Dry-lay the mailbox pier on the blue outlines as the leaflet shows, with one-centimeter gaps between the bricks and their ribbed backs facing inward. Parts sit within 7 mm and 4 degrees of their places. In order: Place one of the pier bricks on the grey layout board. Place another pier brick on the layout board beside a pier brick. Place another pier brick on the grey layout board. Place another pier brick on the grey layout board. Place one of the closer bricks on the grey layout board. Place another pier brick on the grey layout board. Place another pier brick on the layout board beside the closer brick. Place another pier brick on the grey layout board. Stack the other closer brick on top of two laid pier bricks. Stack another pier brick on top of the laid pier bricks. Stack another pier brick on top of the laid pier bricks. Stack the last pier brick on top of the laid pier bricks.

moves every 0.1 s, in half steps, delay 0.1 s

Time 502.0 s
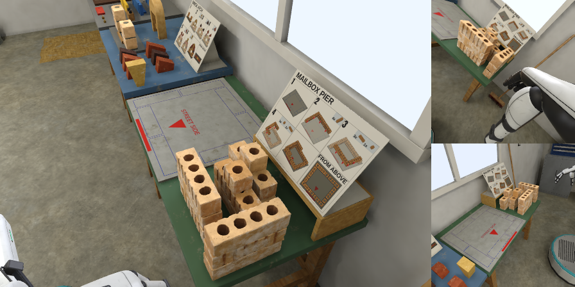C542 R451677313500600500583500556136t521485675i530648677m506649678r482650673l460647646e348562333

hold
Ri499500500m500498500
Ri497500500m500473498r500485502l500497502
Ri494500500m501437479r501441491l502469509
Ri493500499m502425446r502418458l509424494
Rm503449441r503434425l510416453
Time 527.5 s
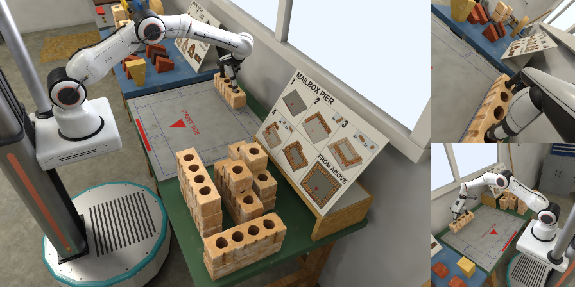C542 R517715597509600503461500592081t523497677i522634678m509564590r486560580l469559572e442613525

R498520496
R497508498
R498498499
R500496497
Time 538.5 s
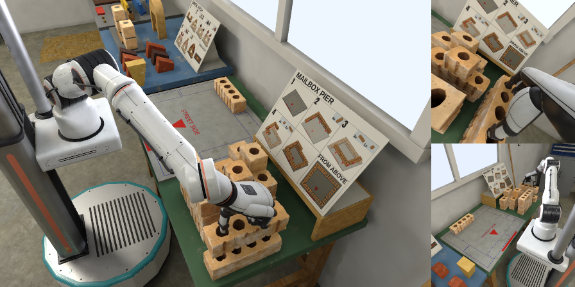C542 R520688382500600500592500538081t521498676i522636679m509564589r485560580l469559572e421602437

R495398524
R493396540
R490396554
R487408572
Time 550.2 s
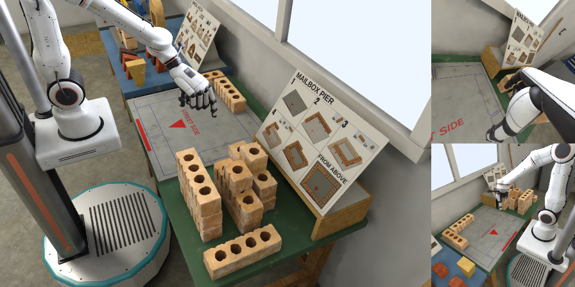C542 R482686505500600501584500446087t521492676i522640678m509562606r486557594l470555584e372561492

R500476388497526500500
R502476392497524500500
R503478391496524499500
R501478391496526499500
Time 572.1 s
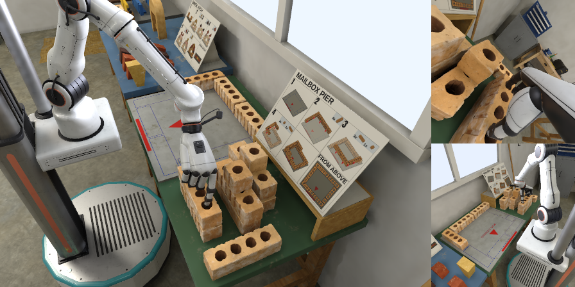C542 R485705425481598492540500408080t524498677i522636678m509564589r485561580l469560573e406570480

R492460524500506500500
R486470539498510499500
R482468554500514500500
R480470565500516500500
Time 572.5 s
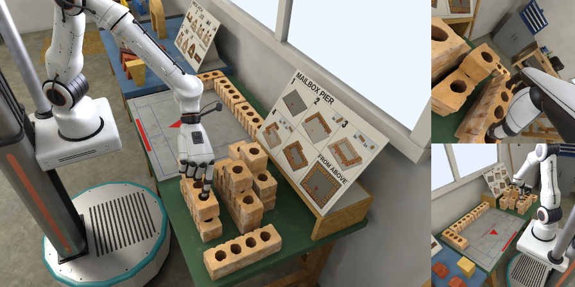C542 R482700432481598493533500406080t524499677i522637678m509564589r485561579l468560572e402568484

R475476574500518500500
R471484580502522501500
R466486590502524501500
R466486594502524501500
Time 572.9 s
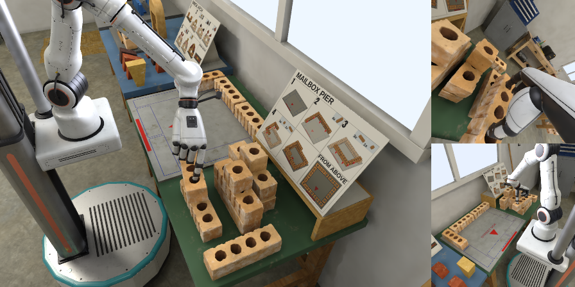C542 R476698450481598495518499402080t524499677i522637678m509564589r485561579l468560572e399567490

R464488600503524502500
R464488600503526502500
R464488600503528502500
R464488600503526502500
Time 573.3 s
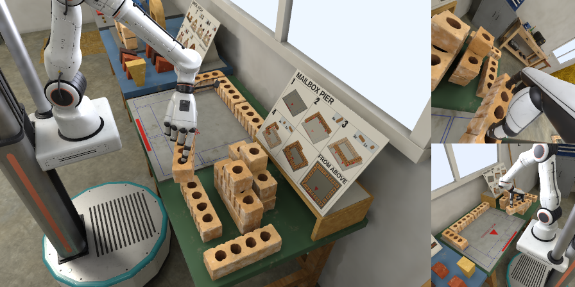C542 R469697472481598499498499400080t524499677i522637678m509564589r485561579l468560572e398566495

R464490600503526502500
R461490603503526502500
R464490600503526502500
R464488600503526502500
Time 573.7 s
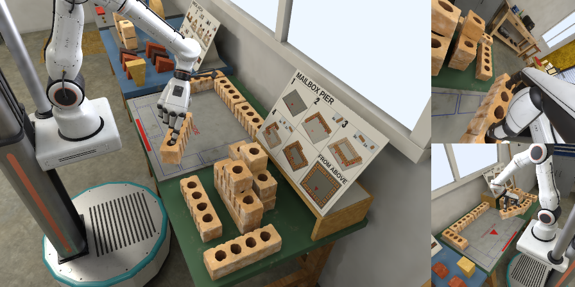C542 R461697495482598503479499402080t524499677i522637678m509564589r485561579l468560572e399567501

R462488602505528504500
R462490599505528504500
R462490599503526502500
R462490599503526502500
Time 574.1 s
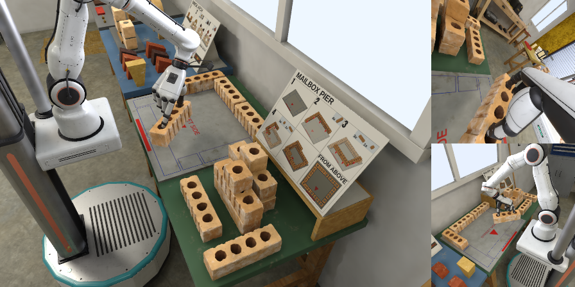C542 R453697518483598506460499409080t524499677i522637678m509564589r485561579l468560572e401569508

R462488599504526501500
R462488599504526501500
R462488599503528502500
R462488602503528502500
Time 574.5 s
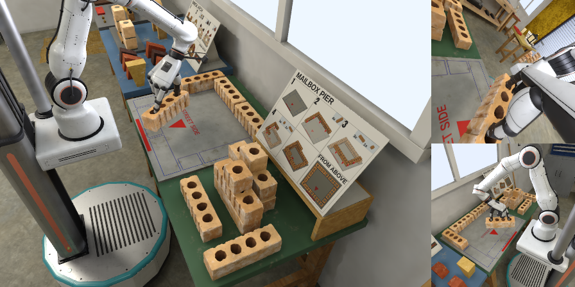C542 R445696540485598510442499418080t524499677i522637678m509564589r485561579l468560572e402571515

R461488600504526501500
R462488599504526501500
R462488599504528501500
R464488600504528501500
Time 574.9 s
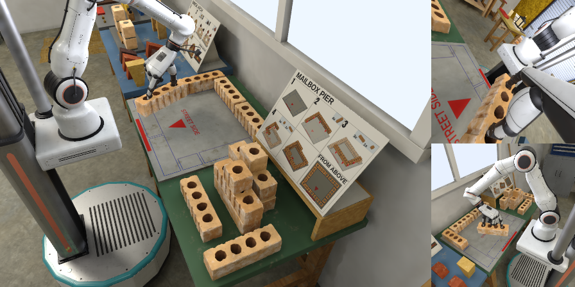C542 R437696563488598512427500431080t524499677i522637678m509564589r485561579l468560572e403574523

R463488594506526502500
R464488590506524502500
R467488585504524501500
R470490577504522501500
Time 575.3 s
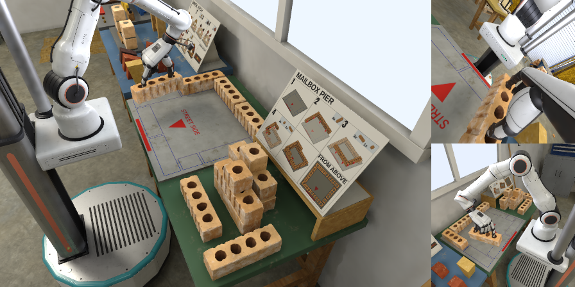C542 R430696583490598515416500446080t524499677i522637678m509564589r485561579l468560572e403578530

R476490567504518501500
R477492558504516501500
R480492550504514501500
R482494541503512502500
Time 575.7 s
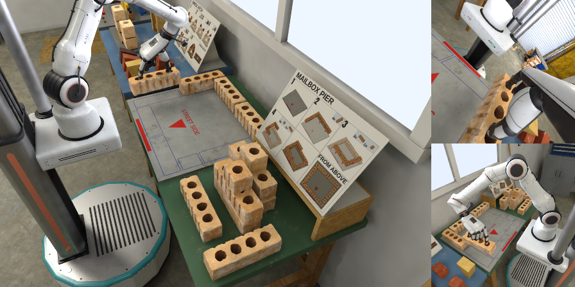C542 R425697597492598516410500456080t524499677i522637678m509564589r485561579l468560572e403581535

R487494528504510501500
R493496517504506501500
R496492509
R496490505502502501500
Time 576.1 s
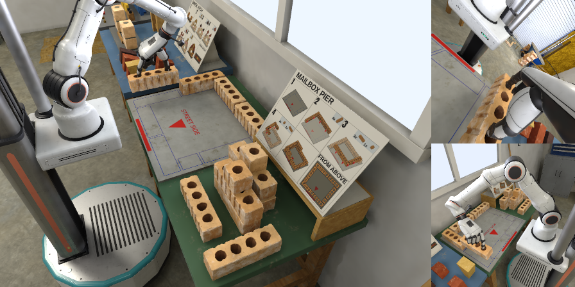C542 R423699602493598517408500460080t524499677i522637678m509564589r485561579l468560572e403582537

R497488500
hold
R500488497503500500500
hold
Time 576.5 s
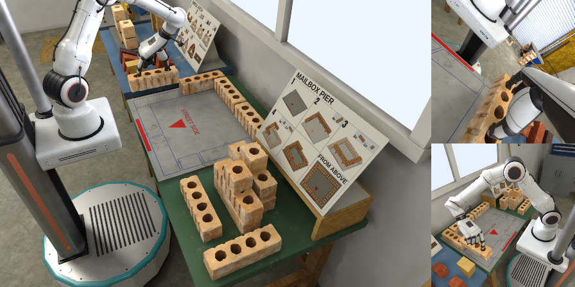C542 R423699603493598518408500461080t524499677i522637678m509564589r485561579l468560572e403582537

hold
hold
hold
R499488494
hold
